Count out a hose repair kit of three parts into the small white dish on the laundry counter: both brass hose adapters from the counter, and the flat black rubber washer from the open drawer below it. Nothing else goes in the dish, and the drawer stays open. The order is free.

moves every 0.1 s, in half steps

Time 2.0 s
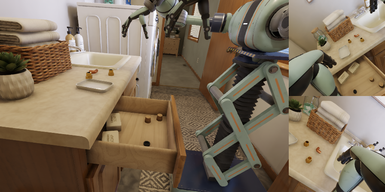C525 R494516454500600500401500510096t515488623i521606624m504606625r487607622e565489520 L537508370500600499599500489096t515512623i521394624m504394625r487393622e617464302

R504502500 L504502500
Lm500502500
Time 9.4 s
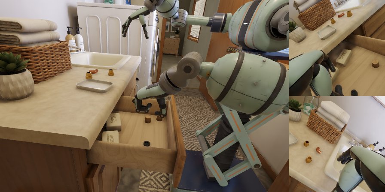C525 R494516454500600500401500510096t515488623i521606624m504606625r487607622e565489520 L513572356504599509591500459022t517479606i517427607m506457574r490460566e610535310

L505558498
L505578498
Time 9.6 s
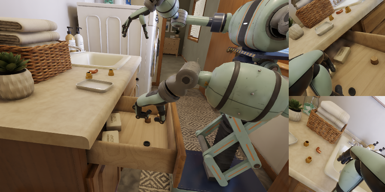C525 R494516454500600500401500510096t515488623i521606624m504606625r487607622e565489520 L514579356504599509591500459022t517479606i517427607m506457574r490460566e611537311

L505582498
L507582504
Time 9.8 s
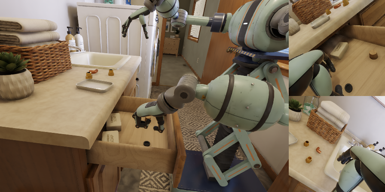C525 R494516454500600500401500510096t515488623i521606624m504606625r487607622e565489520 L514588356504599510591500459022t517479606i517427607m506457574r490460566e612541313

L505574503
L507564504
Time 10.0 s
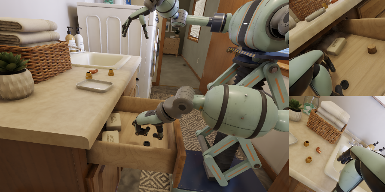C525 R494516454500600500401500510096t515488623i521606624m504606625r487607622e565489520 L514596356504599510591500459022t517479606i517427607m506457574r490460566e613544315

L507556504
L505546503
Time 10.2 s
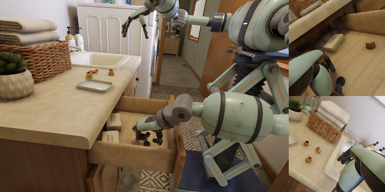C525 R494516454500600500401500510096t515488623i521606624m504606625r487607622e565489520 L515602356504599510591500459022t517479606i517427607m506457574r490460566e613546317

L504538505
L504526502
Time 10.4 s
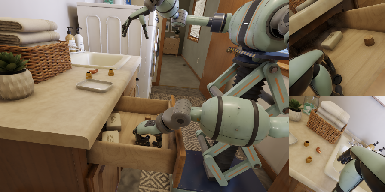C525 R494516454500600500401500510096t515488623i521606624m504606625r487607622e565489520 L515606357504599510591500459022t517479606i517427607m506457574r490460566e613548318

L504518502
L503510499
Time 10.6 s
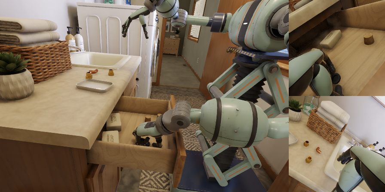C525 R494516454500600500401500510096t515488623i521606624m504606625r487607622e565489520 L515607357504599510591500459022t517479606i517427607m506457574r490460566e613549319

hold
hold
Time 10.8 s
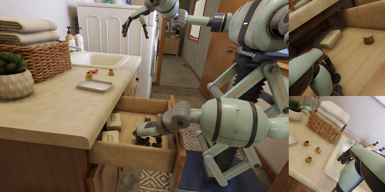C525 R495516454500600500401500510096t515488623i521606624m504606625r487607622e565489520 L515607357504599509591500459022t517479606i517427607m506457574r490460566e613549319

hold
Lt500497501i500503501
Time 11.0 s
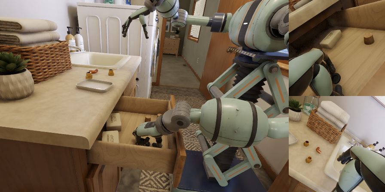C525 R494516454500600500401500510096t515488623i521606624m504606625r487607622e565489520 L515607357504599509591500459022t517479606i517428607m506457574r490460566e613549319

Lt500495501i500505501
hold
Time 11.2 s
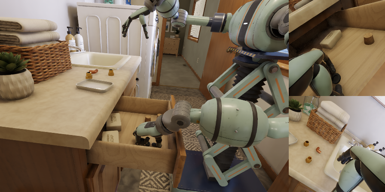C525 R494516454500600500401500510096t515488623i521606624m504606625r487607622e565489520 L515606357504599509591500459018t517477606i517431608m506457574r490460566e613549319

Lt500496500i501505500
Li501505500
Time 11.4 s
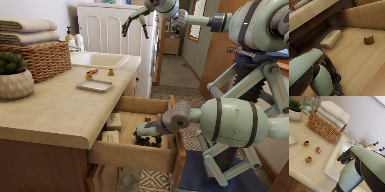C525 R494516454500600500401500510096t515488623i521606624m504606625r487607622e565489520 L515607357504599509591500459015t517475606i517433608m506457574r490460566e613549319

Lt500498500i501505500
L504506500t500497500i500505500
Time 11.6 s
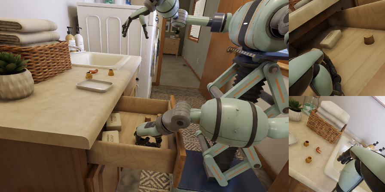C525 R494516454500600500401500510096t515488623i521606624m504606625r487607622e565489520 L515607357504599509591500459013t517475606i518436608m506457574r490460566e613549319

Lt500496500i500505500
Li500503500
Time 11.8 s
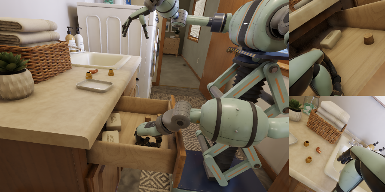C525 R494516454500600500401500510096t515488623i521606624m504606625r487607622e565489520 L515606357504599509591500459011t517473606i518438608m506457574r490460566e613549319

Lt500499500i500502499
Lt501497499i501504498m500500497r500500497
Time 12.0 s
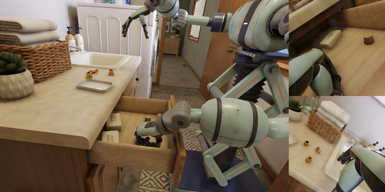C525 R494516454500600500401500510096t515488623i521606624m504606625r487607622e565489520 L515606357504599509591500459011t517473606i518437608m506457574r490460566e613549319

hold
Lt500498499m500500497r500500497
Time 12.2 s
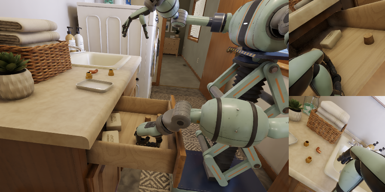C525 R494516454500600500401500510096t515488623i521606624m504606625r487607622e565489520 L515606357504599509591500459010t518472606i518437608m506457571r490460563e613549319

Lm500500497r500500497
hold
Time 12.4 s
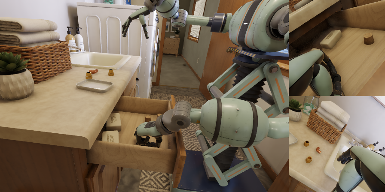C525 R494516454500600500401500510096t515488623i521606624m504606625r487607622e565489520 L515607357504599509591500459010t517472606i518437608m506457569r490460561e613549319

Lm500500497r500500497
hold
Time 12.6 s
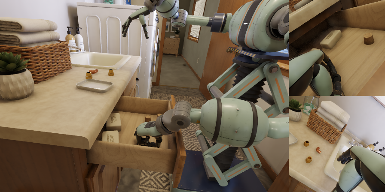C525 R494516454500600500401500510096t515488623i521606624m504606625r487607622e565489520 L515607357504599509591500459011t517472606i518437608m506457568r490460560e613549319

L503504499m500500497r500499498
L503496499
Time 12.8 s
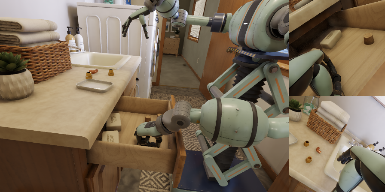C525 R494516454500600500401500510096t515488623i521606624m504606625r487607622e565489520 L515606357504599509591500459011t517472606i518437608m506457566r490459559e613549319

L502484496
L502470496m500499499r500499499
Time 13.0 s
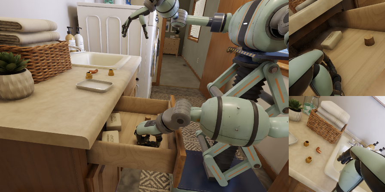C525 R494516454500600500401500510096t515488623i521606624m504606625r487607622e565489520 L514604357504599509591500459011t517472607i518437608m506457565r490459558e613548318

L503458495
L501448494
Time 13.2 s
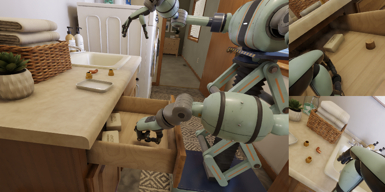C525 R494516454500600500401500510096t515488623i521606624m504606625r487607622e565489520 L514599356504599509591500459011t517472607i518437608m506456565r490458558e613546317

L499436493
L498428495
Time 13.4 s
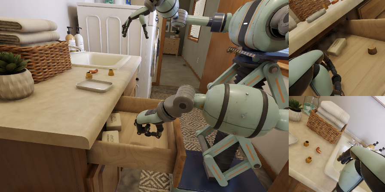C525 R494516454500600500401500510096t515488623i521606624m504606625r487607622e565489520 L514591356504599509591500459011t517472607i518437608m506456565r490458558e613543315

L494418494
L491410500
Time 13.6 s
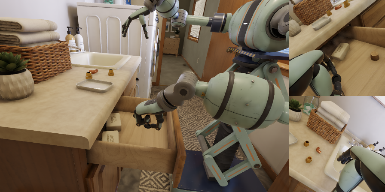C525 R494516454500600500401500510096t515488623i521606624m504606625r487607622e565489520 L513582355504599509591500459011t517472607i518437608m506456565r490458558e612540313

L485404507
L477402513497500501500
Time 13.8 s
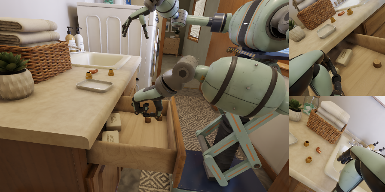C525 R494516454500600500401500510096t515488623i521606624m504606625r487607622e565489520 L510571357504600509591500459011t517472607i518437608m506456565r490458558e608537312

L471406520
L462412527496500503500
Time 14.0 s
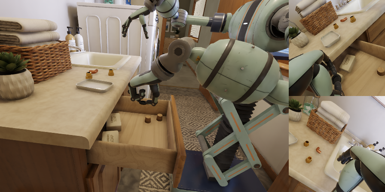C525 R494516454500600500401500510096t515488623i521606624m504606625r487607622e565489520 L506561359504600508591500459011t517472607i518437608m506456565r490458558e603534313

L450426537496502503500
L438444546496502503500
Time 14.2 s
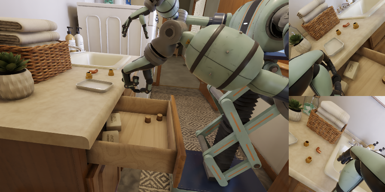C525 R494516454500600500401500510096t515488623i521606624m504606625r487607622e565489520 L500553363503600506591500459011t517472607i518437608m506456565r490458558e595533316

L427464554496500503500
L421484557496500503500
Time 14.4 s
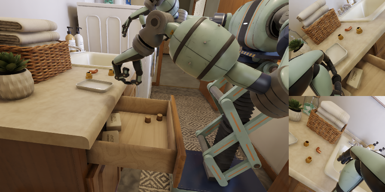C525 R494516454500600500401500510096t515488623i521606624m504606625r487607622e565489520 L491550369502600505591500459011t517472607i518437608m506456565r490458558e585533323

L419496561496500503500
L420500559495500504500
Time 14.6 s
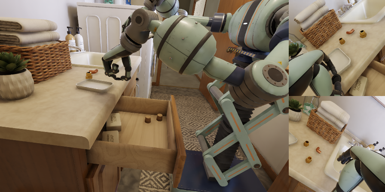C525 R494516454500600500401500510096t515488623i521606624m504606625r487607622e565489520 L482550376502600504591500459011t517472607i518437608m506456565r490458558e576532331

L420502559495500504500
L424502556495500504500
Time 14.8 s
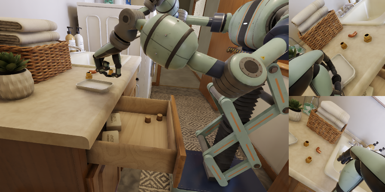C525 R494516454500600500401500510096t515488623i521606624m504606625r487607622e565489520 L473550382502600502591499459011t517472607i518437608m506456565r490458558e569530340

L431502551495500504500
L445504543496500503500
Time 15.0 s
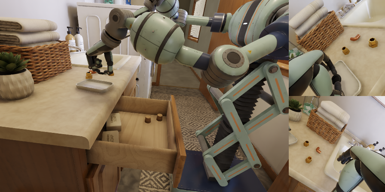C525 R494516454500600500401500510096t515488623i521606624m504606625r487607622e565489520 L465550388501600501591499458011t517472607i518437608m506456565r490458558e563526349

L464504528
hold
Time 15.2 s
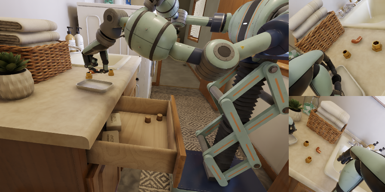C525 R494516454500600500401500510096t515488623i521606624m504606625r487607622e565489520 L461550390501600500591499458011t517472607i518437608m506456565r490458558e559523354

hold
hold
